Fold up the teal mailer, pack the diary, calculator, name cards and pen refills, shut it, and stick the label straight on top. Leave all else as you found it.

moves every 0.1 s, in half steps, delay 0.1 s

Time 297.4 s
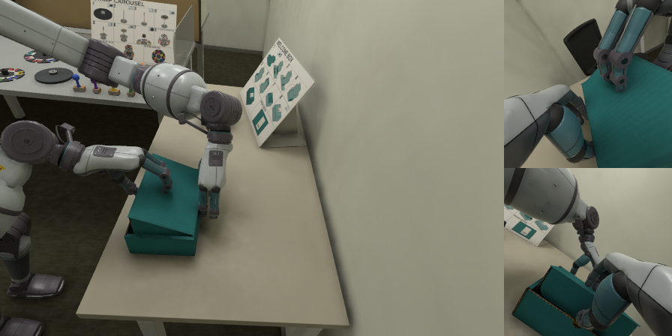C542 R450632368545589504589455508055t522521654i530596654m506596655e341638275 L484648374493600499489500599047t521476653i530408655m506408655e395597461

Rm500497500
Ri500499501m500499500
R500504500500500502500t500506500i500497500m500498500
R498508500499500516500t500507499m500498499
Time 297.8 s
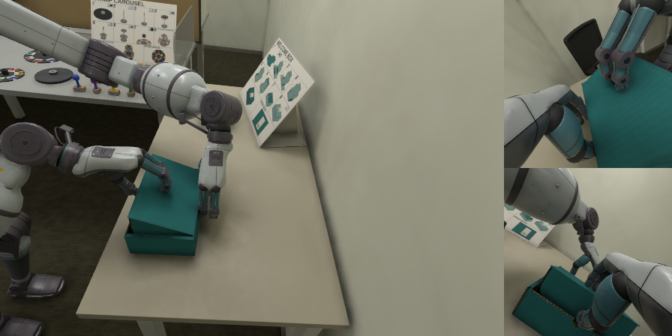C542 R450632368546589504588454508055t522521653i530596655m506596655e340638274 L484648374493600499489500599047t521476653i530408655m506408655e395597461

R496514500497500530500i500496499
R498514502497500538500t500504499i500497499
R498514502498500542500t500501500i500498500e555486524
R500510500498500542500t500502500i500499500m500497500
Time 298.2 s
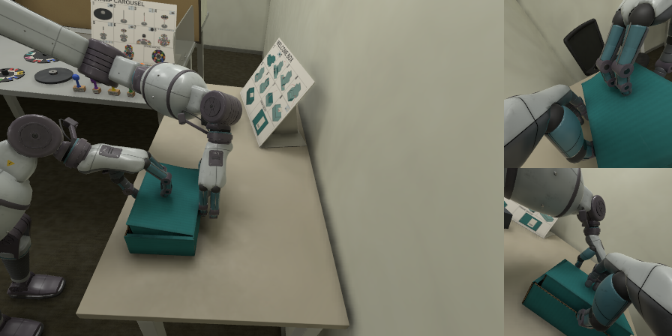C542 R449635368528596503596472508052t522523653i530594654m505597654e345637277 L484648374493600499489500599047t521476653i530408655m506408655e395597461

R502510500498500542500
R504512502498500540500t500502500i500498500m500497500
R506508502497500536500t499497500i501500500m500498500
R504506500497498524500i501500500
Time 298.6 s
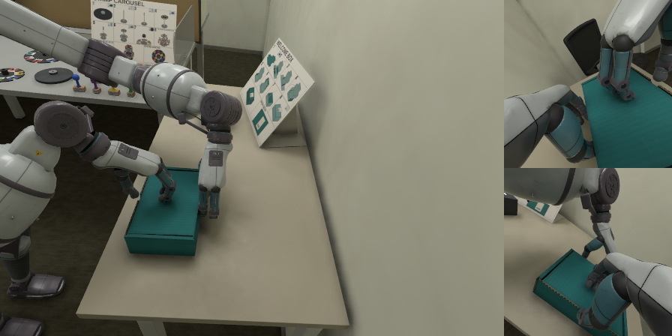C542 R448636368501600501600499509048t522526653i530594654m506594654e356634284 L484648374493600499489500599047t521476653i530408655m506408655e395597461

Ri501500500
R498510500498500504500i500499500
hold
hold
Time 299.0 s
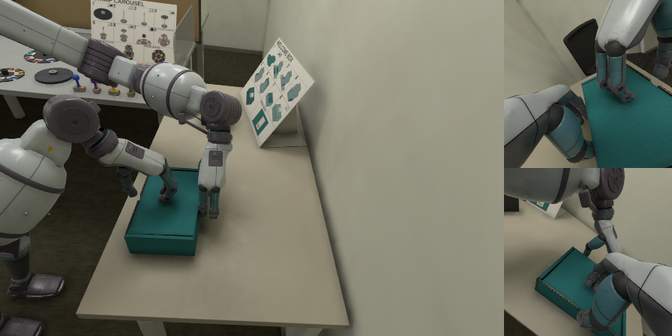C542 R448636368495600500599505509052t521522653i530595654m506594654e360633287 L484648374493600499489500599047t521476653i530408655m506408655e395597461

Ri500498501 L502500500
R498508500 L504496502
R498496500 L511478514
R500480500 L517456529
R502466500i500498500 L516438547
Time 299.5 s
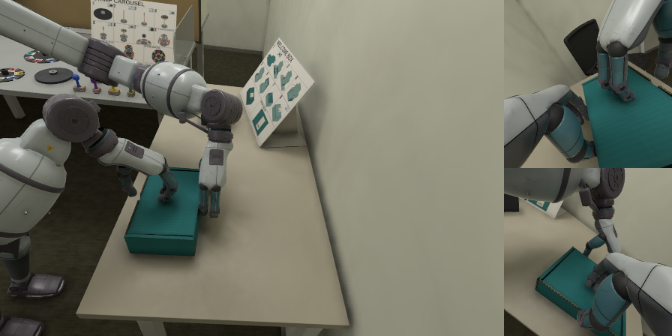C542 R448636368494600500599506509052t521522653i530595655m506594654e360633287 L485646375493600499489500599047t521476653i530408655m506408655e396597461

R502460498 L504430558500500502500
R502466494500496500500 L493426568
R508472490500490500500t500501500i500498499m500499500 L483428571500502500500
R511482482498480498500t500502500i500497499 L471448579506514498500
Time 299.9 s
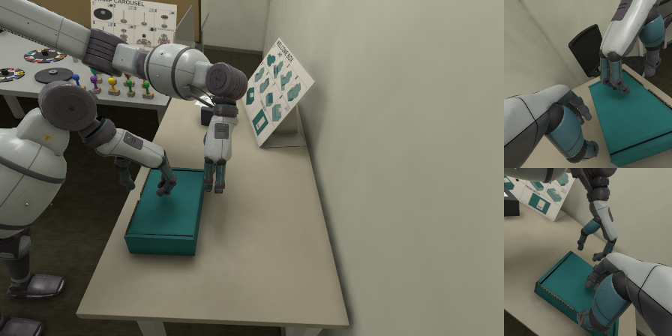C542 R448629368494600500599506510051t521522653i530593655m506594654e364631288 L486633386493600499489500599047t521476653i530408655m506408655e396591469

R515488475498470496500t501506500i500494499m500498500e508480450 L459468584514526495500e484470563
R517494469498464494500t500502500i500498500m500498500 L451482588518534493500
R521496465498464494500t500504500i500497500m500495500 L445486590518536493500
R519498465500464494500t500503500 L443490590516536493500
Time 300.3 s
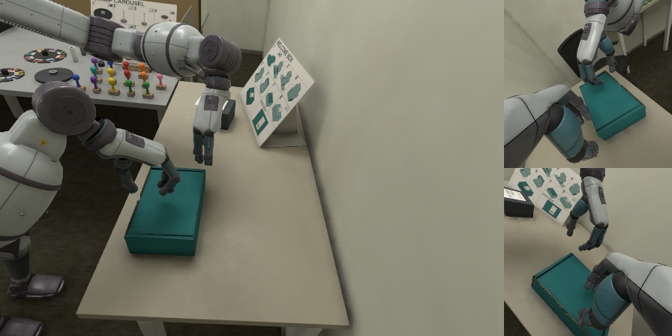C542 R451626363497600497596504528044t522526653i530588654m506592654e366627279 L478624403498600507504493600047t521476653i530408655m506408655e391586482

R519498467500464494500i500497500m500495500 L441490592518534493500i500499500m500499500
R519498465500462494500t500503500i500497500m500496500 L441492592518534493500
R521498465498462494500t500503500i500496500m500495500 L443492592518536493500
R521500465498464496500t500504500 L443492592518536495500e458468564
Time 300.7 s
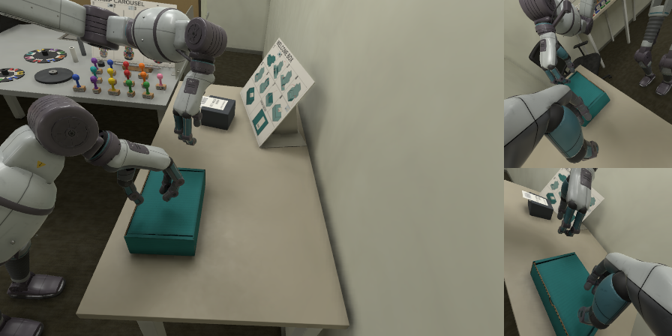C542 R455625356502600495585501552037t522529653i530586654m506586654e366622269 L466621422508598519527480594048t521476653i530408655m506408655e383582495

R519500467500464496500i500497500m500496500 L441492592518534495500
R519498465500464494500t499504500i500497500m500497500 L444492594518534493500
R519498465500464494500t499504500i500497500m500496500 L446496594518536493500i500501500m500501500
R521498465498464494500t500504500i500497500m500496500 L454500594520536491500
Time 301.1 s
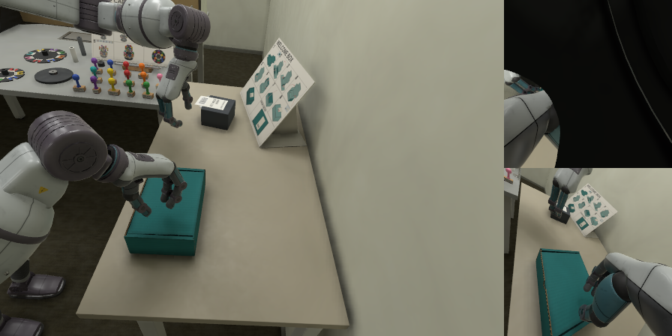C542 R460625349507600494569499573028t522533653i530582654m506581654e366617260 L455619440519594527547467582049t521476653i530408655m506407655e373576509

R521500465498464496500t500504500i500497500m500496500 L462508596520536487500t500498500i500503500m500502500
R519500465498462496500t500504500i500496500m500497500 L472520597521536479500t501497500
R519498465498462496500t500504500m500496500 L480528601521538469500t501492499i500505499m500503499
R519496465498464494500t500504500i500496500 L490536600523538463500t500498500i500503500m500503500
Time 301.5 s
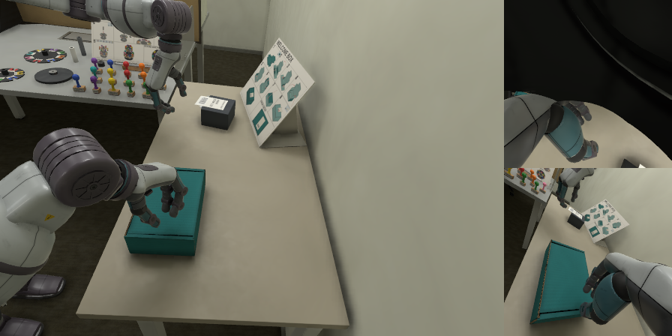C542 R464625342512599495547499588019t521538653i530578654m506576654e368611253 L447620460536587532562451562045t521475653i530410655m506409655e360570521

R519498465498464494500t500504500i500496500m500496500 L496542602523540463500t500499500m500501500
R521500465498464496500t500504500i500496500m500497500 L500546602523540463500t500492499i500507499m500504499
R521500465498464496500t500504500i500496500m500496500 L502548604523540461500t500499500i500503500m500503500
R521500465498464496500t500504500i500496500m500495500 L502548606521540461500t500497500i500504500m500505500
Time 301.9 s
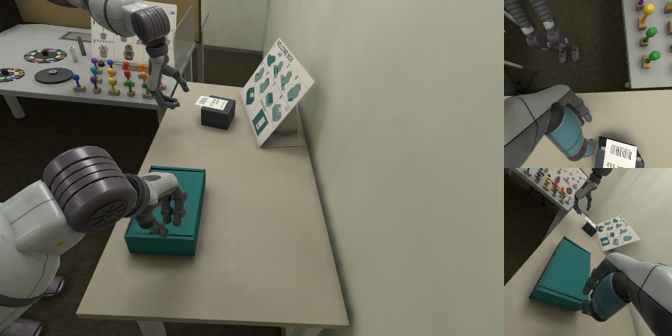C542 R468624335518598497522499597009t522543653i530573654m506572654e370606250 L447628481565569531560428535037t522470653i530415655m506412654e340562532

R519498467498466494500t500504500i500496500m500495500 L502544598521538463500t500499501m500504501
R511498480498478498500t500504500i500496500m500495500 L498526564513526475500t500497500i500503500m500501500
Rt500504500i500496500 L497510524t501490498i500507498m500503499
Rt500504500i500496500 L500500502t499500500i499500500m500501500
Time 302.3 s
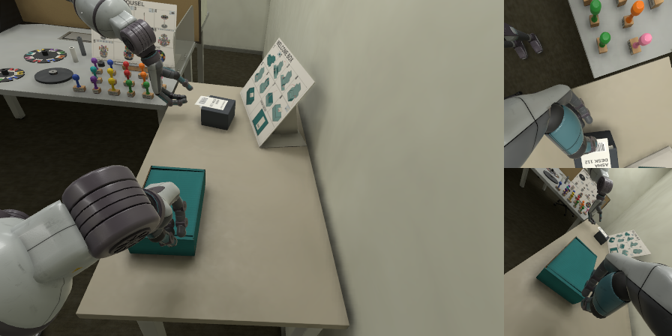C542 R472624330521598500500500600000t522548653i530568654m506566655e373602249 L448635499585548521547412511029t522467653i530419655m506417655e324553538

R500502498500500500500t500506498i500496499m500498499 Li500498500
R500500500t501515495i500490496m501495498 Lt499504501i500496501
Rt502518493i499488495m501494497
Rt501509497i499493497m500498499
